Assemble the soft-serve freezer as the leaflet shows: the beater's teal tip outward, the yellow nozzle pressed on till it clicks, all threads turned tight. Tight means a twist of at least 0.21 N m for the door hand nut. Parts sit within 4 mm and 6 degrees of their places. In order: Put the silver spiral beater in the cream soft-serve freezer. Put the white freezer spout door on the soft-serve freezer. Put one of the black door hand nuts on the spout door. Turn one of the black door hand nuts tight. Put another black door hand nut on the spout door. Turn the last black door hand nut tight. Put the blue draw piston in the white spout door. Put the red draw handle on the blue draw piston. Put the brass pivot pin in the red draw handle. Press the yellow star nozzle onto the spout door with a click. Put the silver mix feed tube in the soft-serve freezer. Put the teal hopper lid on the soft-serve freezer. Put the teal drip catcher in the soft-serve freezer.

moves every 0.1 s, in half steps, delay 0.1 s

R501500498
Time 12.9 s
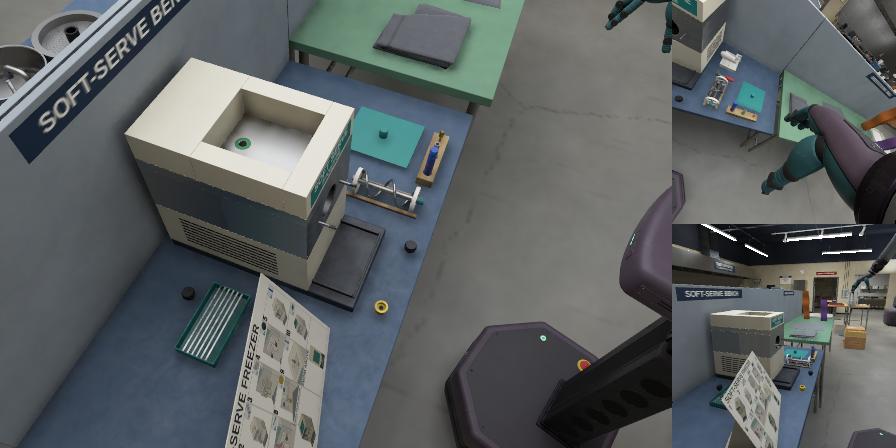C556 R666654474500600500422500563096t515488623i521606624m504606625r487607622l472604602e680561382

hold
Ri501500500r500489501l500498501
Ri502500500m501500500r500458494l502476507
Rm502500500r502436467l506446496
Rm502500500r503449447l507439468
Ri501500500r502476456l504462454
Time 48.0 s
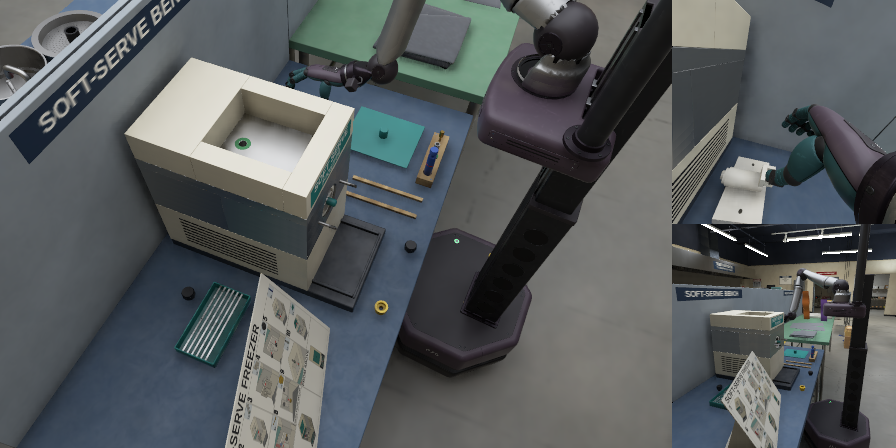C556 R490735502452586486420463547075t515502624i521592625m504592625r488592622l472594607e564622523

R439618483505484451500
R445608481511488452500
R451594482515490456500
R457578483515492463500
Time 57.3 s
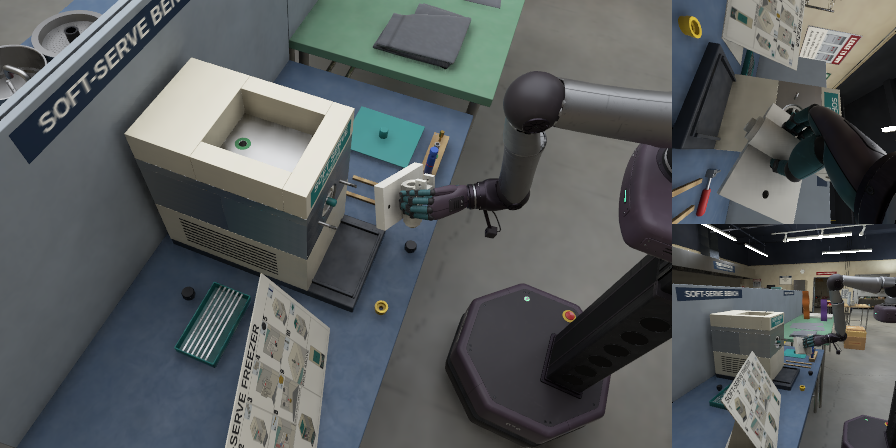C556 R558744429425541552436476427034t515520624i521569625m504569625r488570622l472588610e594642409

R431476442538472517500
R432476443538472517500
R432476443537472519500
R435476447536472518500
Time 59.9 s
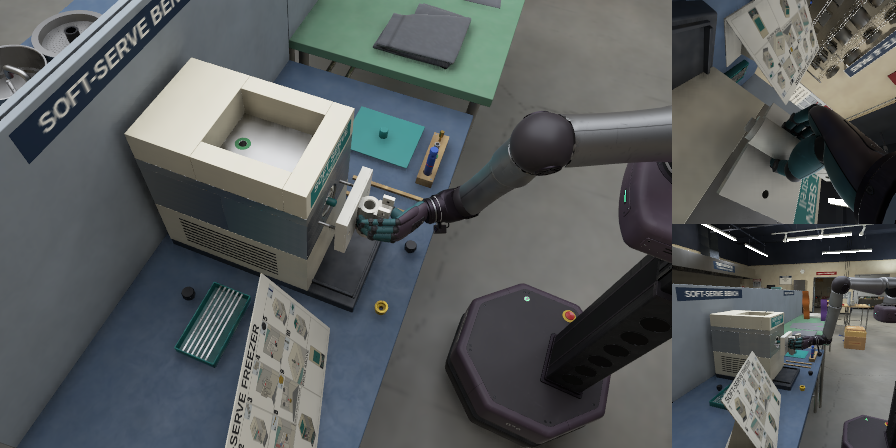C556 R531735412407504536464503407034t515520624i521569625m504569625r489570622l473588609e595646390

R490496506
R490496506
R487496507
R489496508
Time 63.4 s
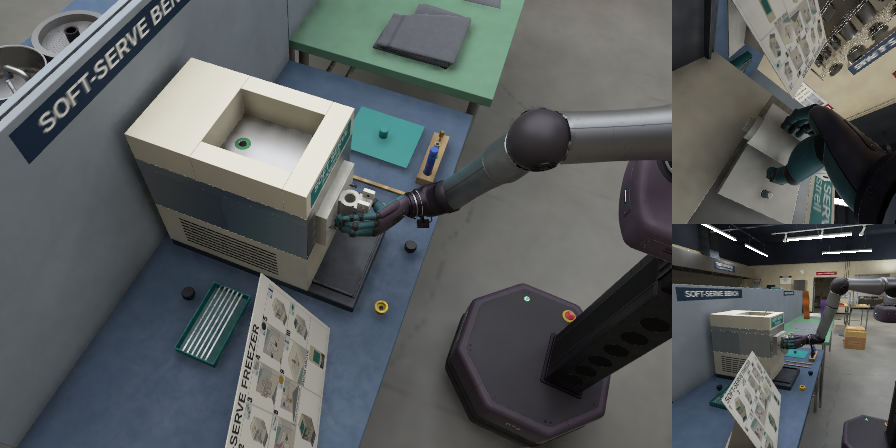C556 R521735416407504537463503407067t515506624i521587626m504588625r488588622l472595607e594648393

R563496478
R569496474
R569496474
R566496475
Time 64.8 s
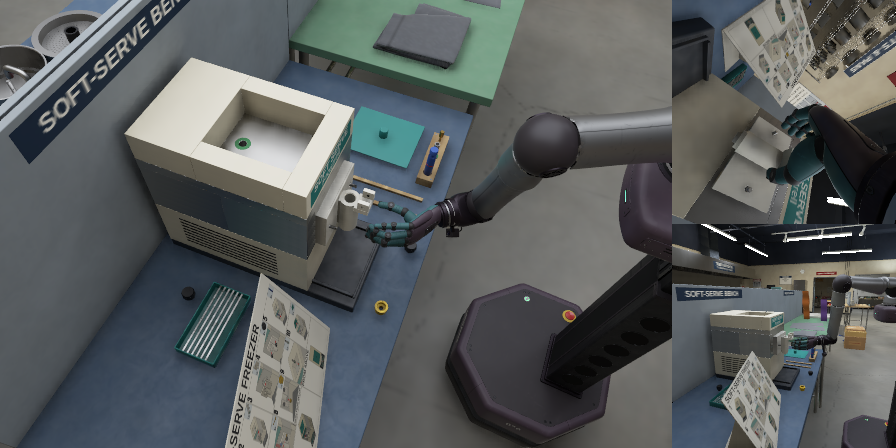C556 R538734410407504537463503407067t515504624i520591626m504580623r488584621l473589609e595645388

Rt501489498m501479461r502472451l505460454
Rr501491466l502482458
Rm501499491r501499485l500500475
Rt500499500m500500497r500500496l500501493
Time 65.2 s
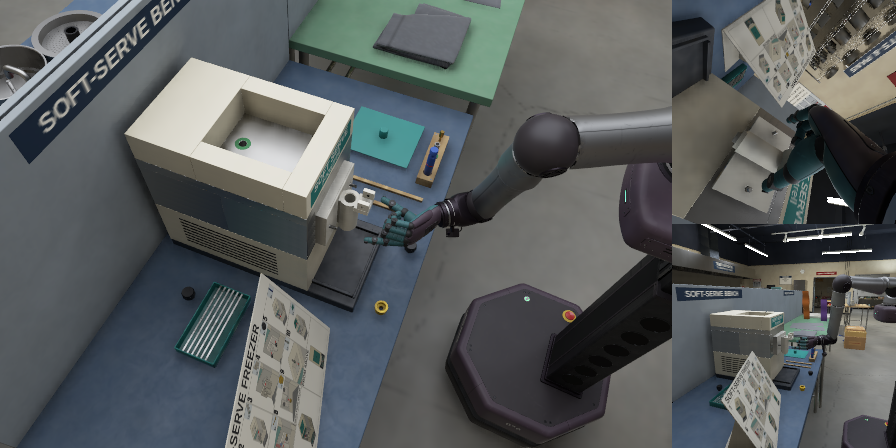C556 R538734410407504537463503407071t515489623i515606624m506544577r490541570l479537569e595645388

Rl501500498
Rr500500499l501500498
R509506505496500494500t500515502i500491502
R523522512489500474500t500512502i500488502l500501498
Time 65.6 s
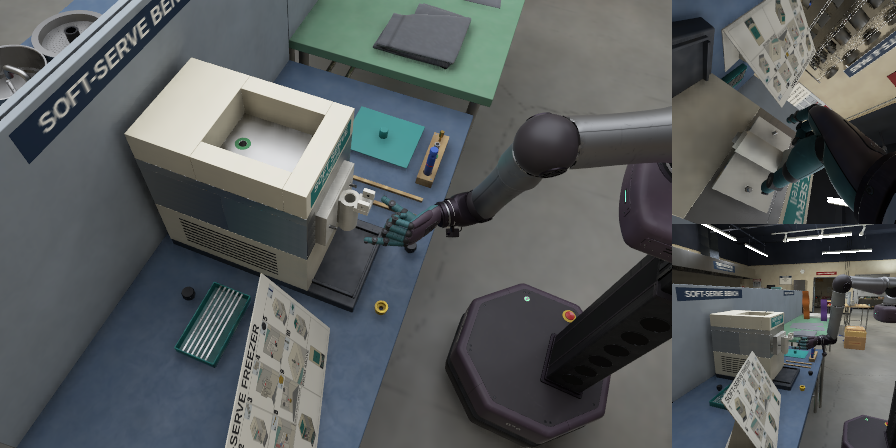C556 R538734410407504537463503407072t515488623i515606624m506544574r490540566l479538562e595645388

R537538521481500454500t500513501i500488501
R543550526475500443500t500509500i500489500
R545556530473500437500t500509500i500489500
R547558531473502435500t500509500i500489500
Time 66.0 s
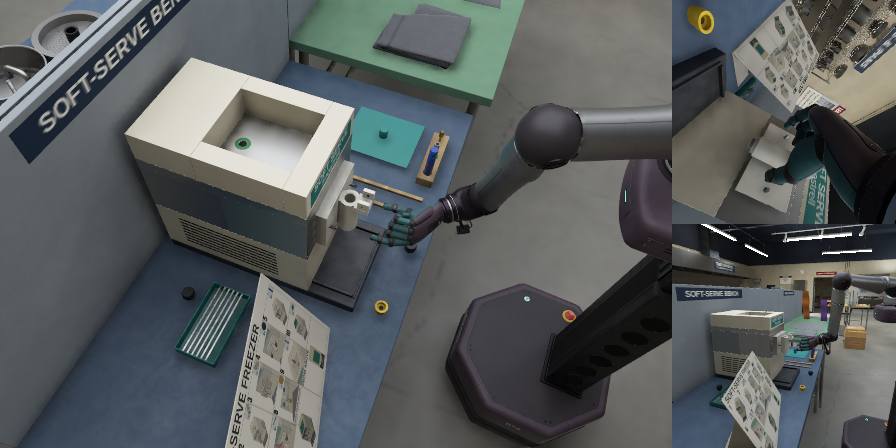C556 R542741412410525535464503407049t515503625i515591626m506544574r490540566l479539560e595641390

R546556532473502435500t500509500i500496500
R546556532473502435500i500496500
R544556533473502435500t500501500i500497500
R542558532473500435500t500501500
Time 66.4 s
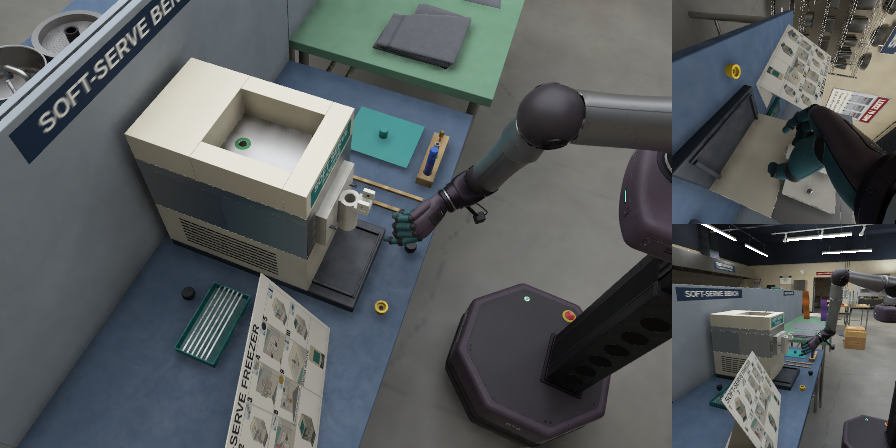C556 R550752417427561529464501407034t515514625i515582626m506544574r490540566l479539560e595636396

R544560533473500435500t500505499i500493499
R544560533474502435500t500501500i500499500
R544562533474502435500e496544543
R540560532473502437500t500498500e496558534
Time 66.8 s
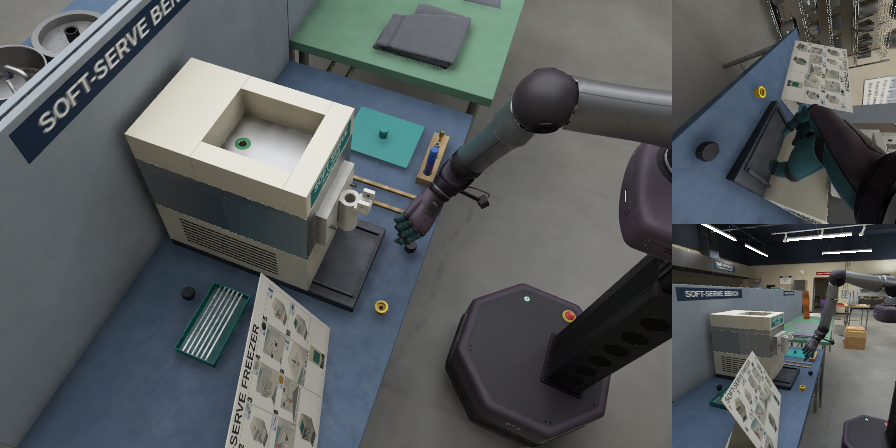C556 R558763422455587517464500407028t515517625i515576625m506544574r490540566l479539560e594637404

R538558531474502440500e498568535
R535552529478502446500
R530544524482500455500
R521526515489500472500
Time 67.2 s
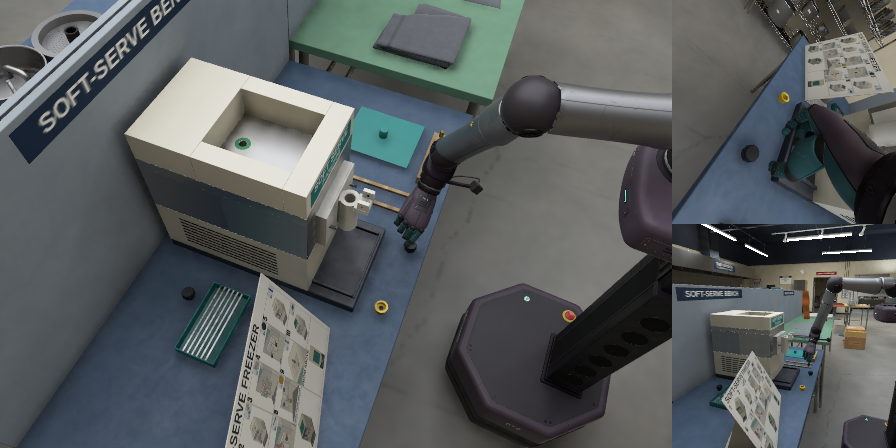C556 R565774426487599504464499407031t515515625i515578626m506544574r490540566l479539560e594647410

hold
hold
hold
hold
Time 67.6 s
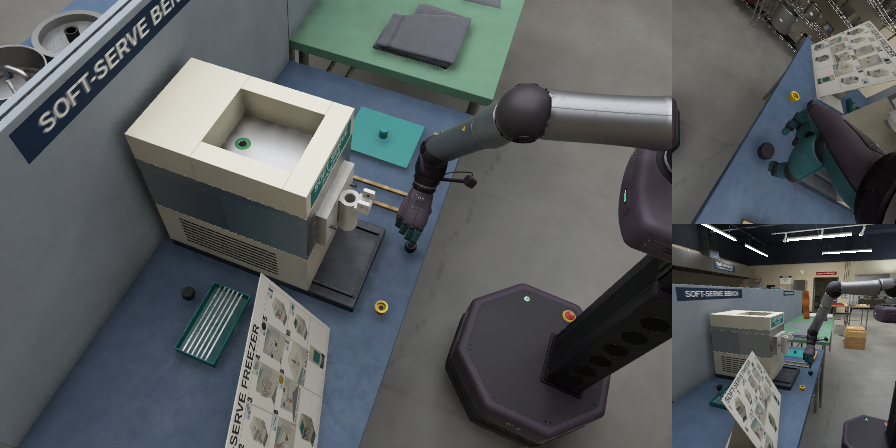C556 R568777428500600500464500407031t515515625i515578626m506544574r490540566l479539560e594652412

R502522501t500502500i500498500
R502544501501502498500t500506499i500495499m500500499
R502556501t500501500i500499500m501500500
R502552501t500501500
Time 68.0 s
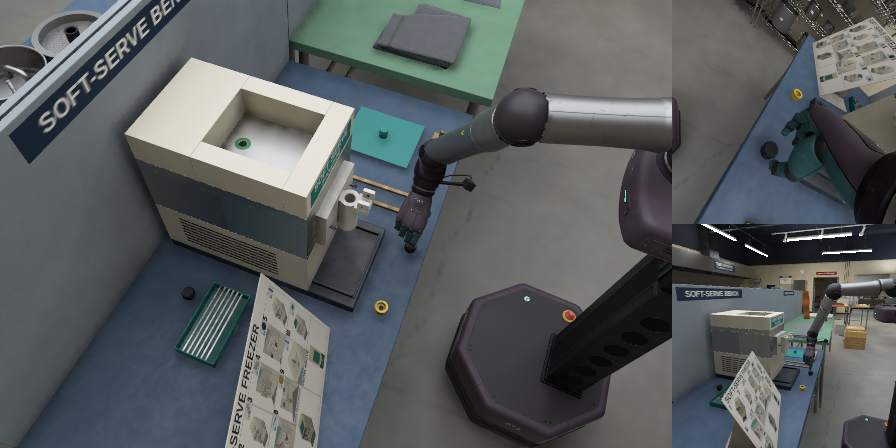C556 R568782428500600500463500407027t515518624i515575625m506544574r490540566l479539560e594655413

R502546501m500500501
R503540499t500504500i500495500
R503530499t500505500
Rt500505500i500495500
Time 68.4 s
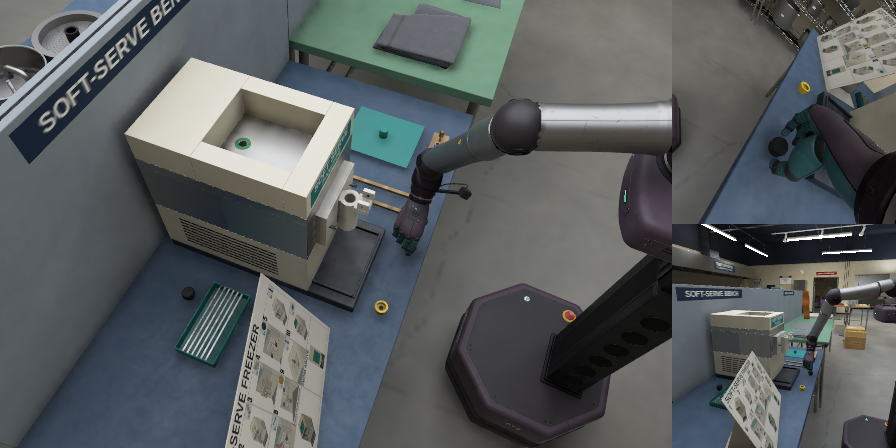C556 R568790428501600500463500407025t515519624i515574626m506544575r490540566l479539560e596662414

R502506501t500504500i500495500
Rt500504500i500495500
Rt500504500i500494500
Rt499504500i499499500
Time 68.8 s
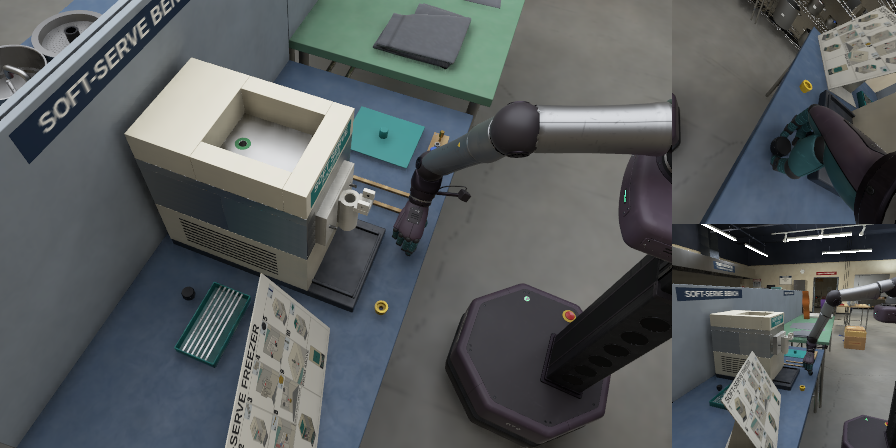C556 R568791428501600500463500407018t515524625i516569626m506544575r490540566l479539560e596664415

Rt500505499i500494499m500500499l500500499
Rt501511497i502487496m500500497r500500497l500500497
Rt502516495i503481494l501500497
Ri502483495m500500497r500500497
Rt501518495i502483495m500500497r500500497l501501497
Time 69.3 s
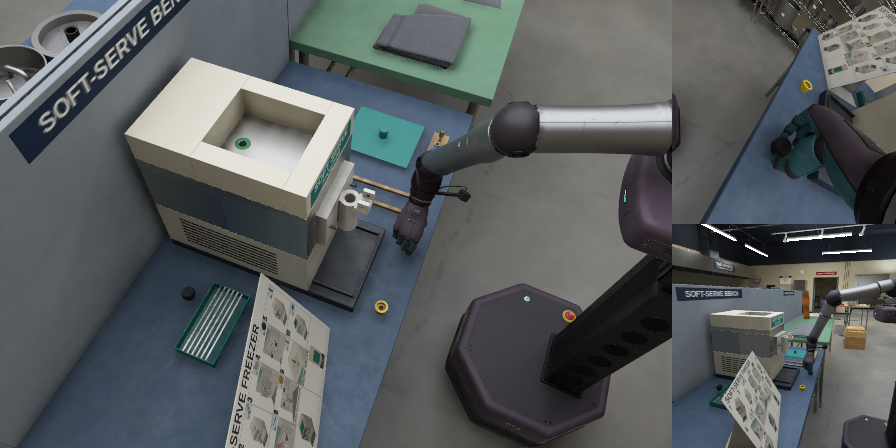C556 R568791428501600500463500407015t515525624i516566625m506544572r490540563l479539557e596664415

Rt500512497i501488497m500500497
R503484499t500508499i501492499m500500497r500500497
R503460499m500500497r500500497l500500498
R503440490505494503500i501492498m500500497l500500498
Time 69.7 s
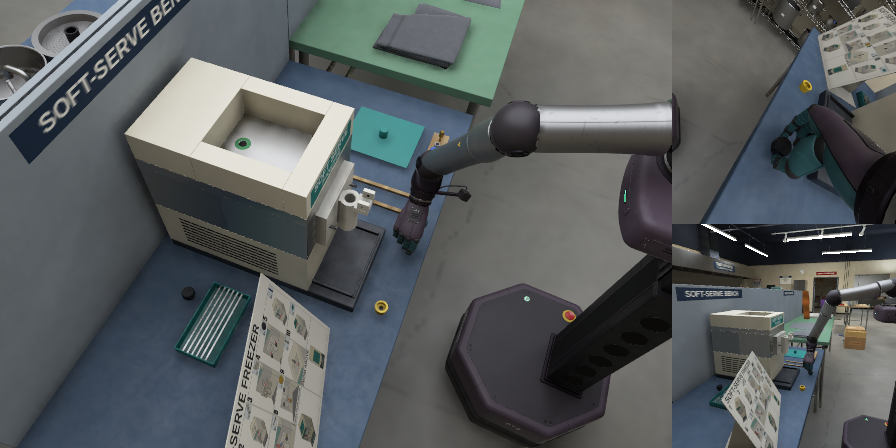C556 R568790428501600500463500407016t515525624i515567626m506544568r490540560l479540554e596664415

R505434473512488506500m500500497r500501498
R507440450524478510500t501510498i501490497m500500497r500501498l500501498
R512450428534470513500t501512497i501488497
R514458411541462516500t501514496i501487496m500501498r499501499
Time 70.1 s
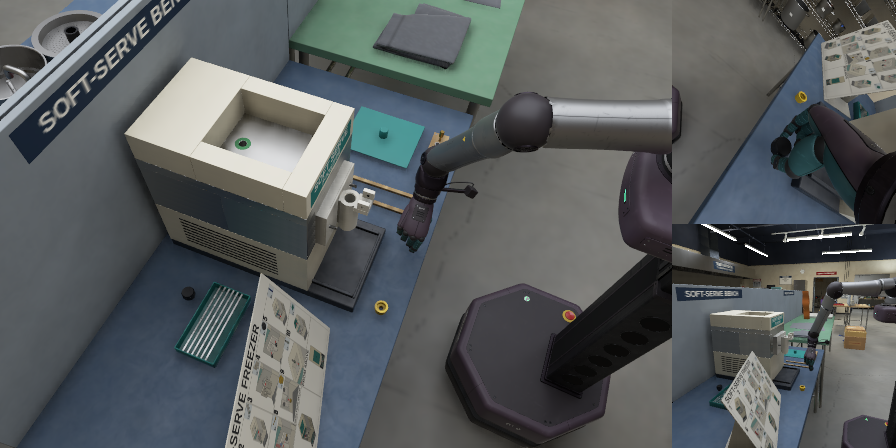C556 R568780423496600509470507405016t515525625i515567625m506544564r490541558l479541552e594653408

R515462404545460518500t501515496i502485496r499501499l500501499
R517464403546458516500t501517495i503483495
R519464404547458517500r500501499e543446349
R518464406547458517500r500501499e556456345
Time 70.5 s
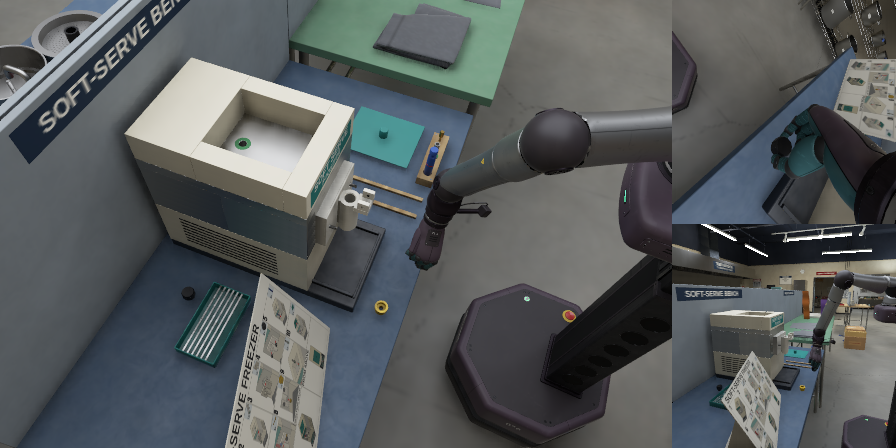C556 R570774408482593531490529405015t515526624i515567625m506545563r490542556l478542551e596640385

R518464406546458519500e571466343
R512466410547458517500
R506470418547458517500t501514497i502485496
R491472430547460517500t500512497i501487496
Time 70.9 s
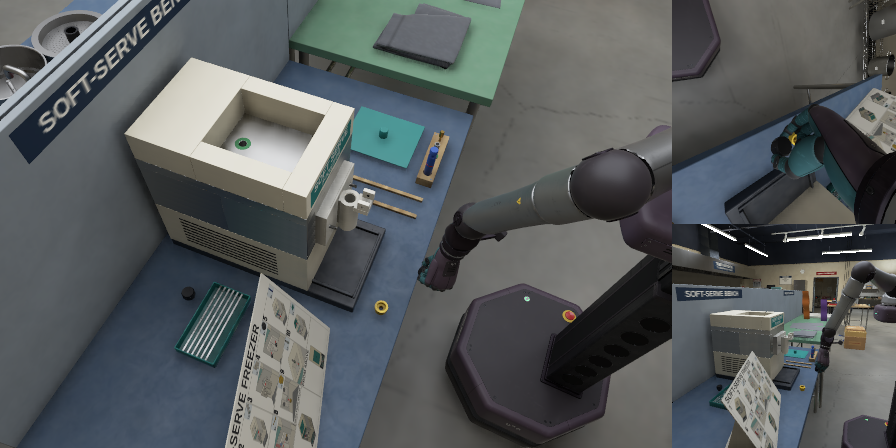C556 R571768393463580547508554416015t515526624i516567625m506545563r490543556l478542551e606634360

R476474445550460516500t500507499i500492498r500501500
R463478459551462515500
R446480473552462513500l500500501
R435480487552464513500t501510498i502490498
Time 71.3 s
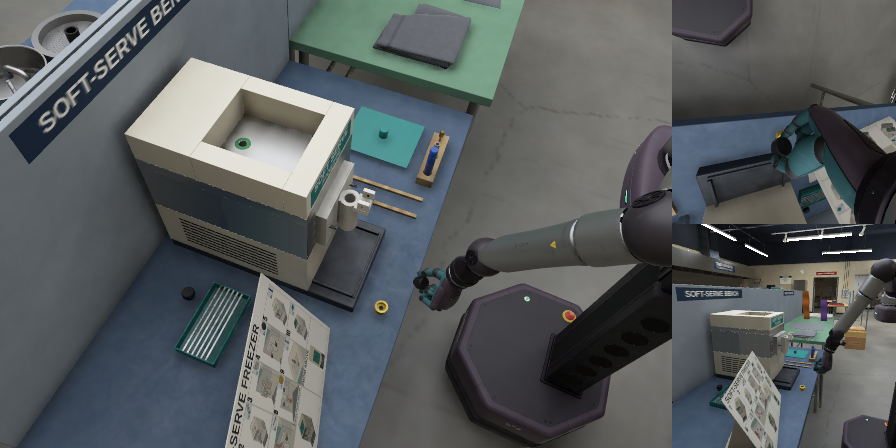C556 R566763385444560557519576438016t515525624i515567625m506545563r490543556l478542551e620634342

R423476497552464513500t500508498i501492498
R418466508552464513500
R412454518552464513500t500510498i501490498
R413444530554464514500t500512497i502488497l501500500
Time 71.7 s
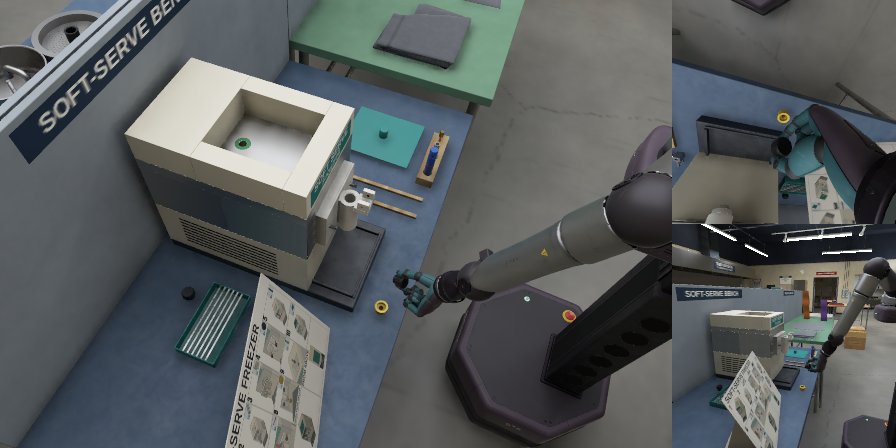C556 R552759384429538558523592468016t515525624i515567625m506545563r490543556l478542551e615632348

R414432542554464512500t501510498i502490498
R413422552554464512500t501509498i502491498
R411414560555464510500t500507499
R417416561551468510500
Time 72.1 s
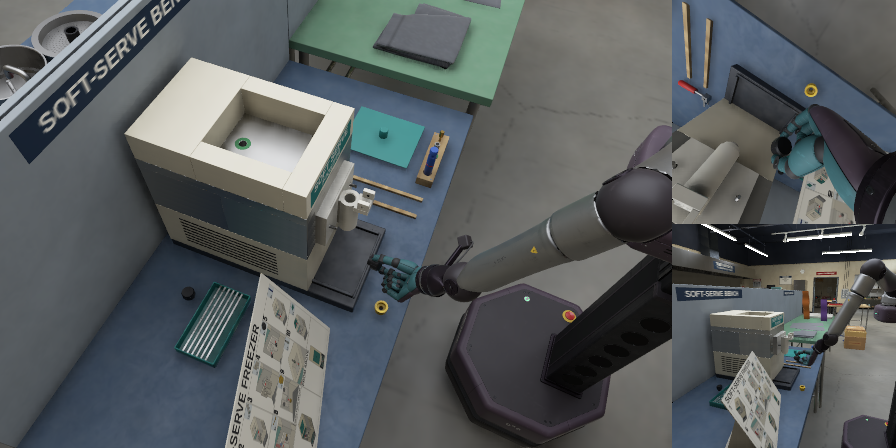C556 R537747391415516550520598503016t515525624i516567626m506545563r490543556l478542551e612633351

R425422554545472509500t500508498
R446440540535478506500t501509498
R470462523t501508498i501492498
hold
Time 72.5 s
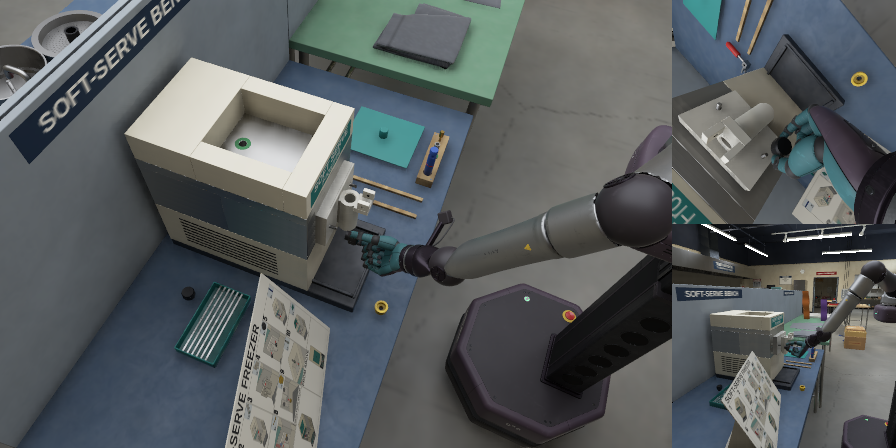C556 R524734398408501538513595529016t515525624i516567626m506545563r490543556l478542551e613635350

R498494504
Rr500499500
Rm500500501
R504498502
hold
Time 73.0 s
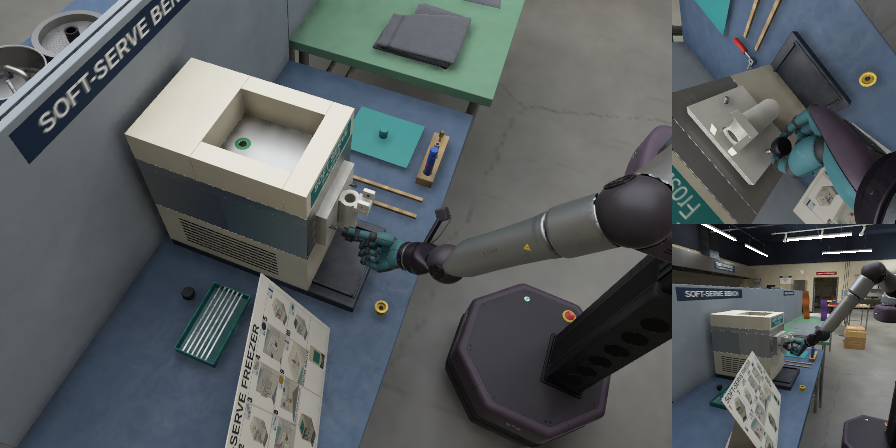C556 R523733399407500537512594531016t515525624i516567626m506545563r490543556l478542551e613635350

R505498503
hold
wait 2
R501498503
R497498505500498500500
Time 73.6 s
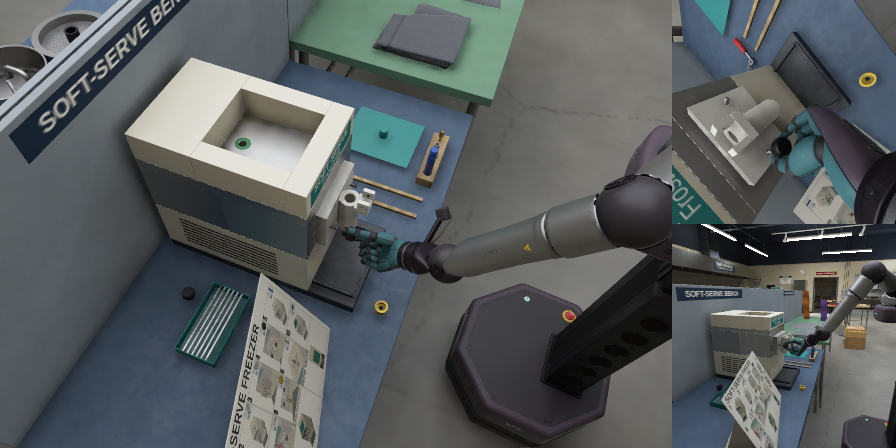C556 R524733399407500537512594531016t515525624i516567626m506545564r490543556l478542551e613635349

R494496508
R491496509498496499500
R490496506
R490498506498496499500
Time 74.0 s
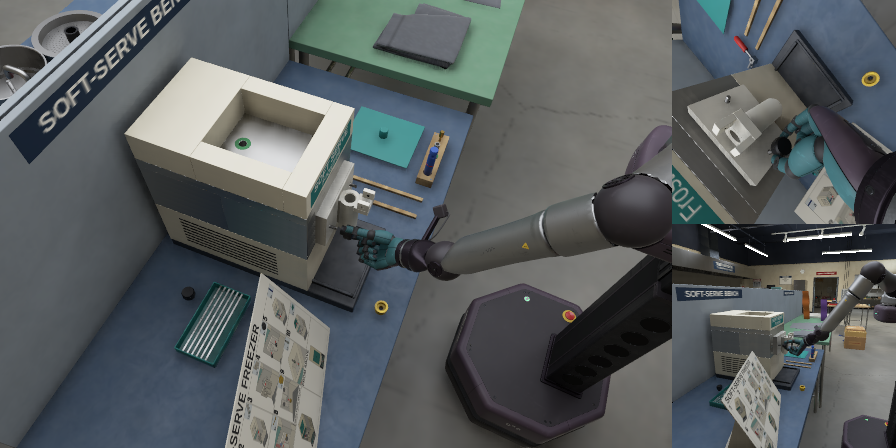C556 R522733400407500536512594531016t515525624i516567626m506545564r490543556l478542551e612636350

R490498506
R489498508
R489498508
R489498508
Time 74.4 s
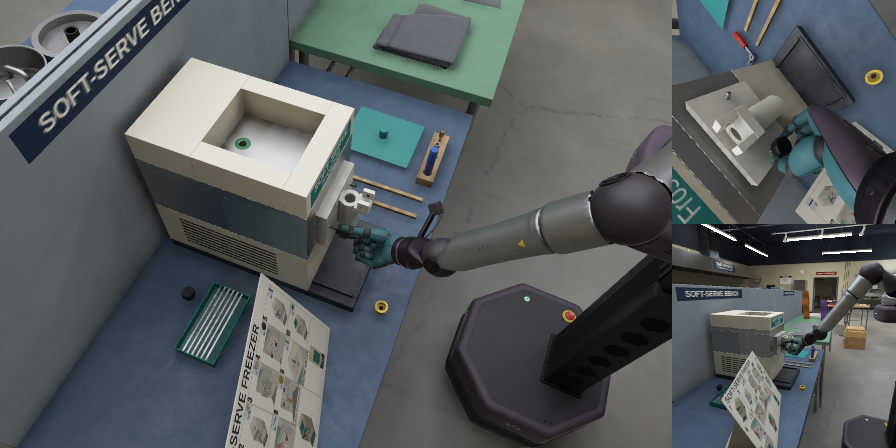C556 R520733401406501535512594531016t515525624i516567626m506545564r490543556l478542551e612636351

R490498506
R488498505500500500500
R491498504
hold
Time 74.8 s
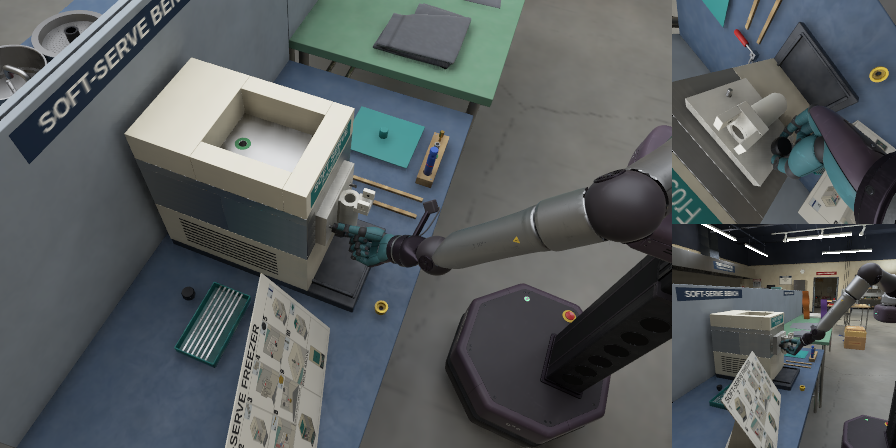C556 R517733402406501535512594531016t515525624i516567625m506545564r490543556l478542551e610636353

hold
Rt502509498i500493498
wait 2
Rt501509498i502492498m500500501r500500501l500500501
Rt500496500i501504500m500500502r500499502
Rt498495500i502505500m500500503r500499503l500499502
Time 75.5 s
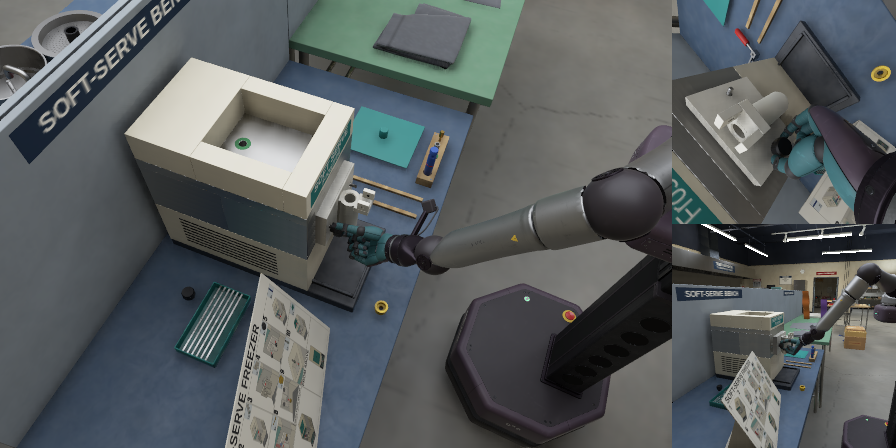C556 R517733402406501535512594531016t515525624i516567625m506545564r490542557l478542552e610637353

Rt492497500i507503500m500500503l501499502
Rt485502500i513498500r500500502l501499502
Rt483508500i516492500m500500502
Rt488509500i510491500r500500502l500500501
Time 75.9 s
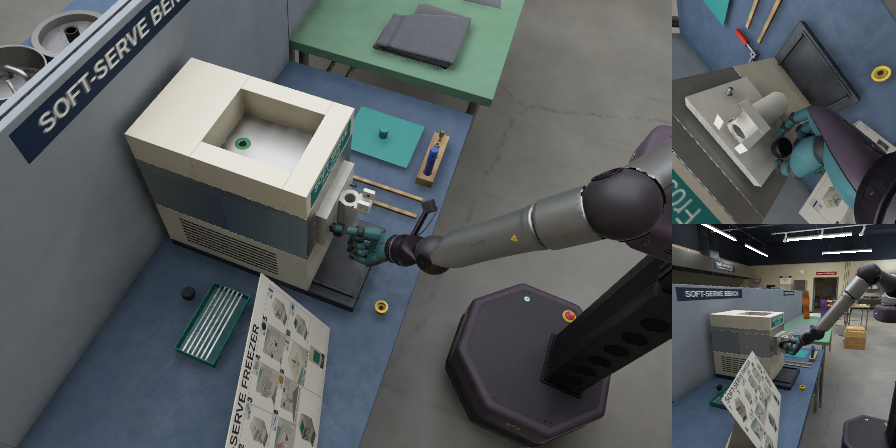C556 R517733402406501535512594531020t504522624i526569625m506545567r490542560l479541554e610637353

Rt499511500i502489499m500500502l500500501
Rt509514499i494486497l500500501
Rt514516498i491484495
Rt515510499i493490496
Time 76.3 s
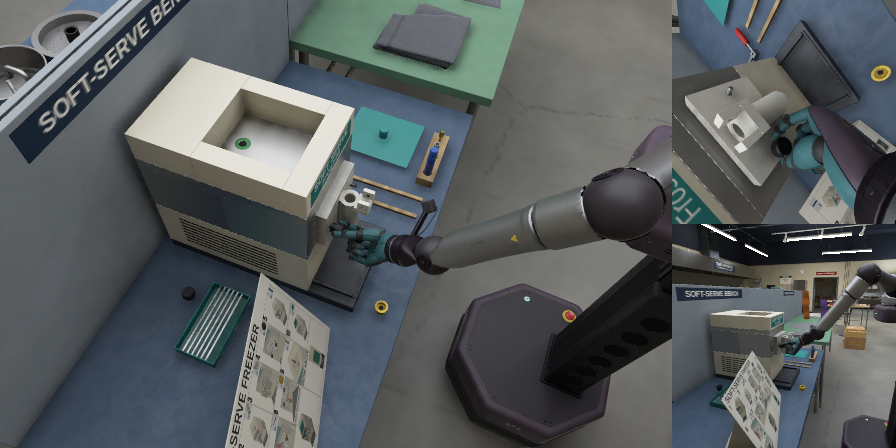C556 R517733402406501535512594531004t499532624i531557625m506545569r490542561l478541555e610637353

Ri492490496r500500501l501500501
Rt514510498m500500501
Rt514512497i492490495
Rt515513496i493489494
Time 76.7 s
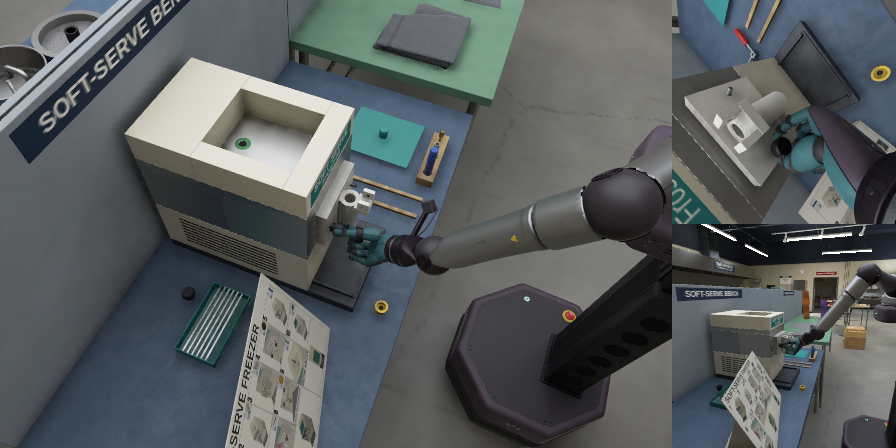C556 R517733402406501535512594531008t503529625i528559625m506545570r490542562l479541556e610637353

Rt515514496i492489495
Rt514516495i493487495
Rt512517495
Rt510518494i498485495
